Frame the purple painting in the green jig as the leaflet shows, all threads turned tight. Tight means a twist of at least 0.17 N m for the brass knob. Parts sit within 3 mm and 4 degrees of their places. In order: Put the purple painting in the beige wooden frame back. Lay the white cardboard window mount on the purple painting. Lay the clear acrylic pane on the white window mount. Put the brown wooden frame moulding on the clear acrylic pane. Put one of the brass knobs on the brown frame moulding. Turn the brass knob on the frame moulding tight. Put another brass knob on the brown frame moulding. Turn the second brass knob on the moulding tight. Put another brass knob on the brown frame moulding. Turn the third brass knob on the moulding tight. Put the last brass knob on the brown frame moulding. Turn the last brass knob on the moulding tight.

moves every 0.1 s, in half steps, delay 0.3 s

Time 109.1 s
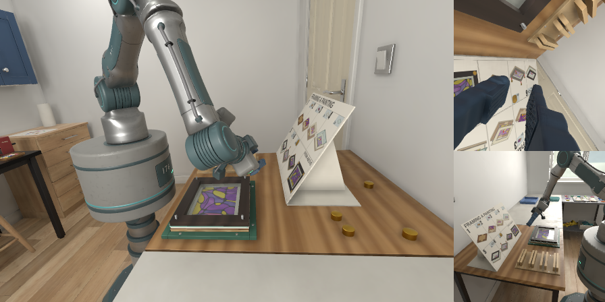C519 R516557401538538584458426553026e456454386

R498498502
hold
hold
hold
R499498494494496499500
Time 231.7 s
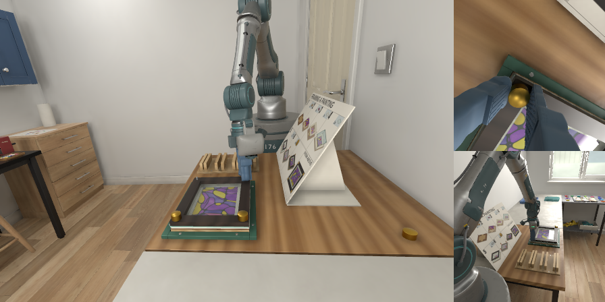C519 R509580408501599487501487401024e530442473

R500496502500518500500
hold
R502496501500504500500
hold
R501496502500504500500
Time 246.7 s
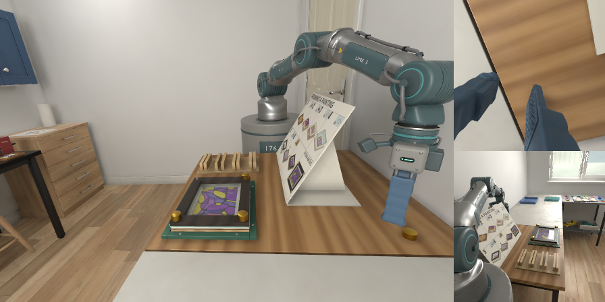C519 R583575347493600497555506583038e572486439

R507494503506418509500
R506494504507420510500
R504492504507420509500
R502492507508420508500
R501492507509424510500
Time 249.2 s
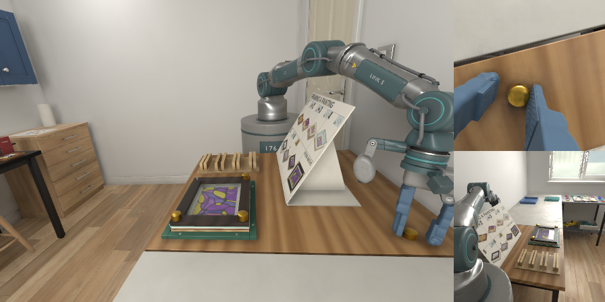C519 R588588347485599494420491560038e577492439

hold
hold
R500500503500500500471
hold
hold
hold
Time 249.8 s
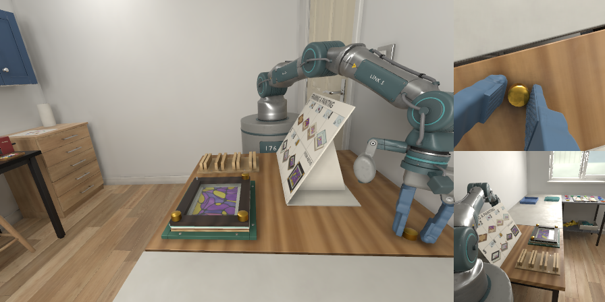C519 R588588347485599494420491560025e577493439

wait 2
R498492504
R497482502
R491464501499498498500
R480454500
R455452496497496500500
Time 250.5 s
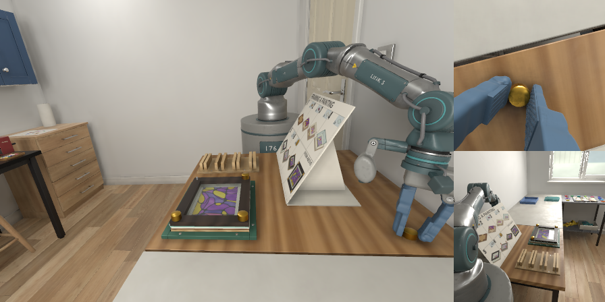C519 R588587347484599494420491560024e577492439

R429460494497494500500
R400468497498492497500
R381476506498492497500
R372478525
R374476541501500497500
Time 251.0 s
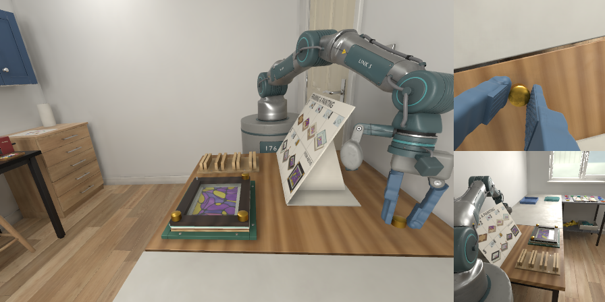C519 R574578346486599492418493556024e569481440

R378474558502504496500
R382474568505508497500
R387474576503510498500
R391476581503510498500
R393480585504510499500
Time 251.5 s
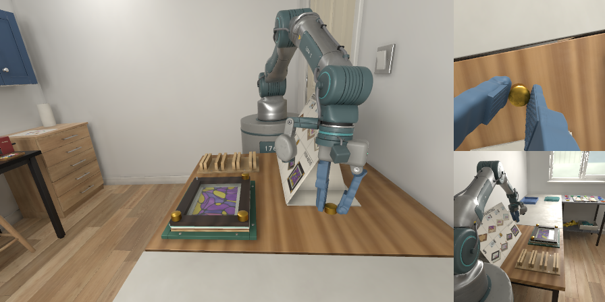C519 R542572357490599492418496557024e552464447

R394482585504510499500
R395484587503510500500
R394484588501510502500
R397486589503510503500
R397488589503508503500
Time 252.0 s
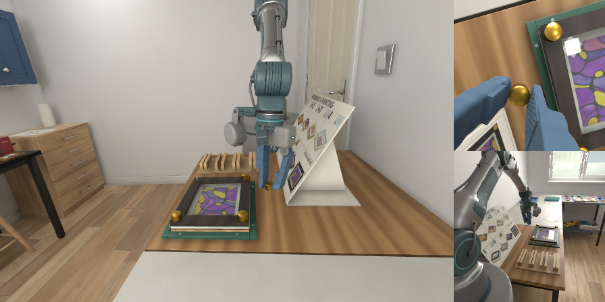C519 R514568378491599495423497564024e537449458

R398490590501506504500
R397490589500506506500
R401492590501506507500
R406496587501504507500
R420500576501502507500
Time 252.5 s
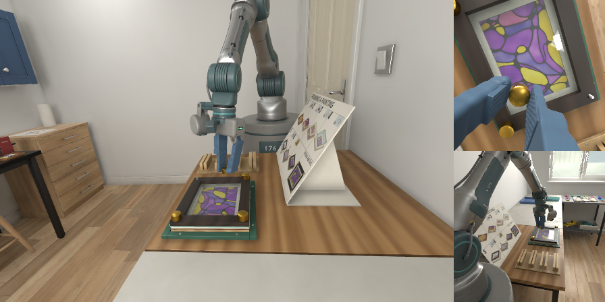C519 R487566401489599495428495569024e525440471

R439504561
R464506538501502504500
R483506519
R496502507
hold
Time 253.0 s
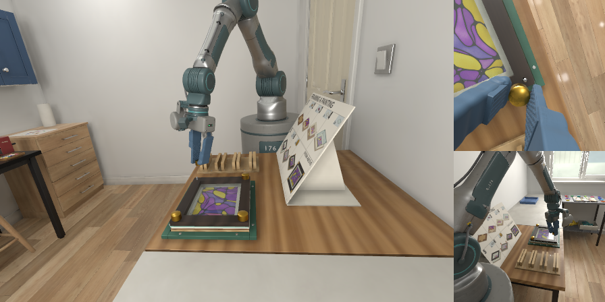C519 R468567419485599496429492570024e517437479

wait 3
R504498501
hold
R504496501
hold
hold
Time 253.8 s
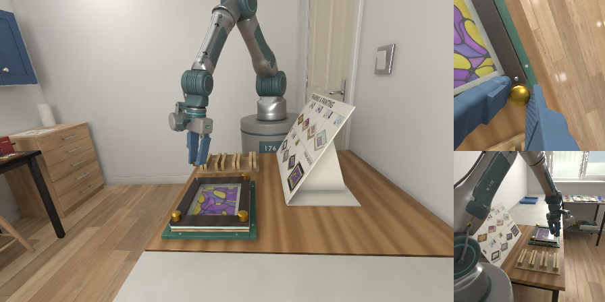C519 R468567419484599496430491571024e516437479

hold
R501508499
R500518494
R497532491
R496536490
R499532493
R500522497
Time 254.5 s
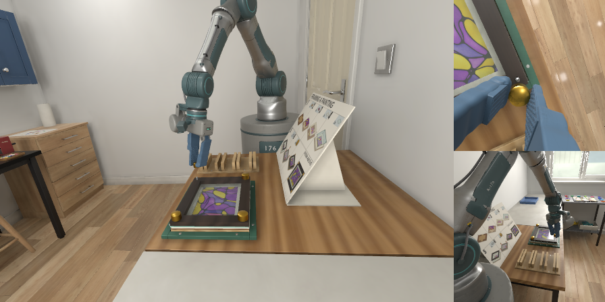C519 R468570418484599497430491571024e515440477

R503514500
R501510501
R501506501
R501504501
hold
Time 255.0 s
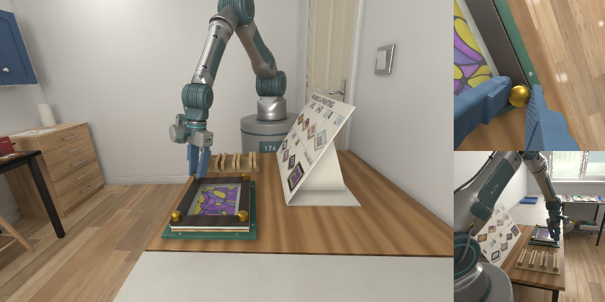C519 R467578417484599496430491571024e513444473

hold
R507500504500548500500
R510500507500596500500
R515500507498620499500
R516500504498622499500
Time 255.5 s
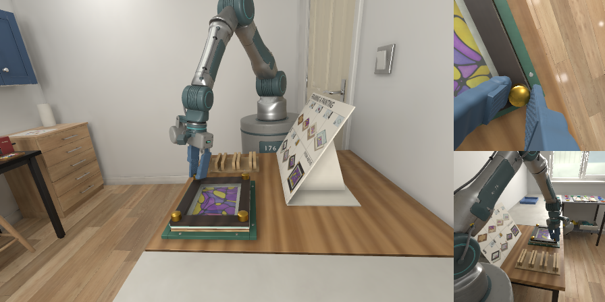C519 R467578417484599498439491579024e513444473

R516500502498622500500
R516500498498622498500
R515500495498624498500
R513500494497624499500
R511500492497624500500
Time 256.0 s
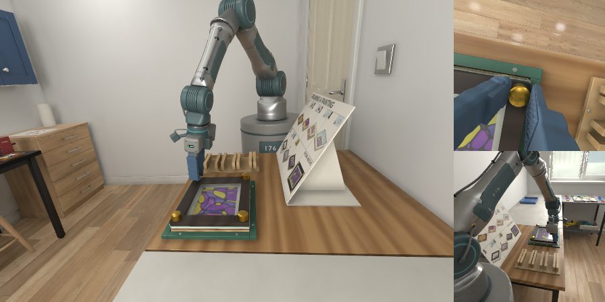C519 R470578418490599514541491591024e513449468

R509500489497624500500
R506500489498624499500
R503500488498622499500
R501500488498622500500
R496500490498624500500
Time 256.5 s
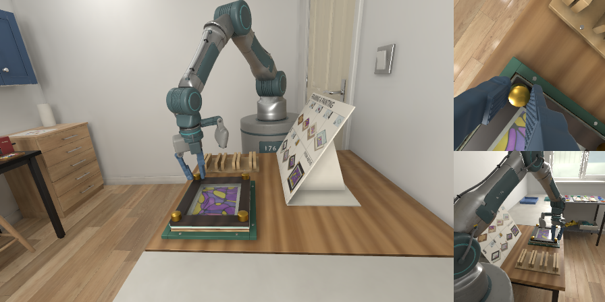C519 R473578415508599515600491503024e508454467

R494500492498624501500
R493500493499624498500
R491500495499624499500
R489500499498624499500
R489500501498624499500
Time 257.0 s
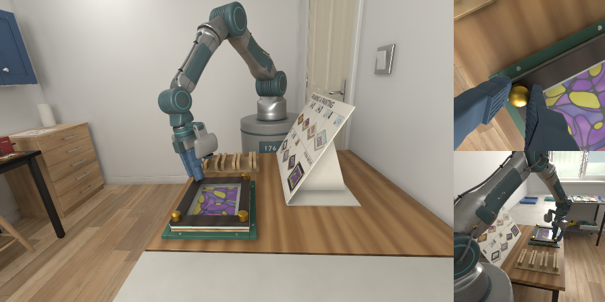C519 R471578412516599499548492412024e505453471

R488500503498622500500
R489500506500622500500
R491500510500622500500
R493500512500616500500
R495500512500610500500
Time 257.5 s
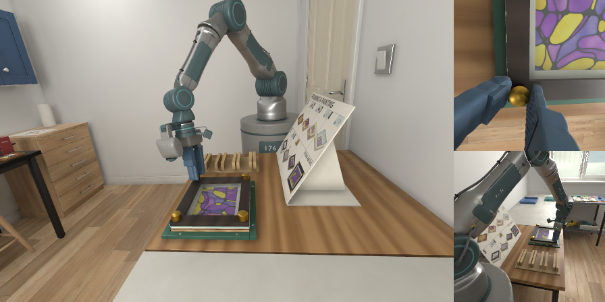C519 R468578412507599485443491419024e506448475

R497500512500606500500
R500500513498604499500
R501500508500570500514
R498498500504494500500
R495498491506426499500
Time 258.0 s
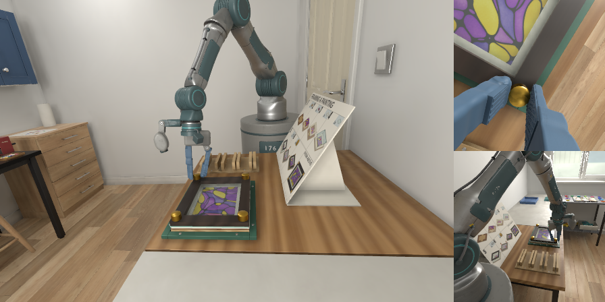C519 R466578415490599486401491505024e510444475

R499498488506392500500
R505496486506382503500
R512496487505378506500
R516498488506378506500
R518498492503378506500
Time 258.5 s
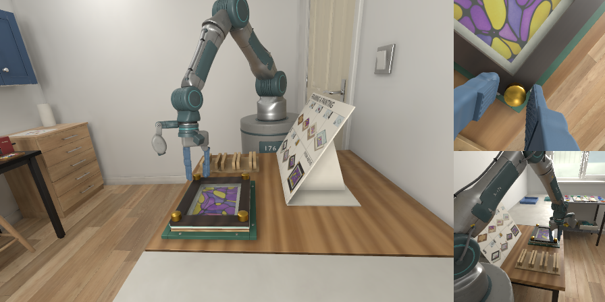C519 R466579412498599487413492451038e508446474

R519498496502380506500
R520498501500380506500
R521498505501380508500
R518498507498378508500
R518498511496378505500
